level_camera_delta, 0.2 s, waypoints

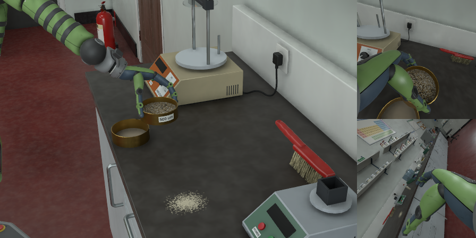R -726 535 829, 91 14 40, 40 -1 -92, 118, tips 15 -28 141, 23 110 144, 6 110 144. L -82 695 1363, 42 75 -51, -76 0 -64, 108, tips 15 23 142, 23 -100 144, 5 -99 144. Camera 801, -1 48 88, 100 3 0

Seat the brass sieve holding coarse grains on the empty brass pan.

R500500500500500500500 L442502503500503500485t503461507i499529498m500517499
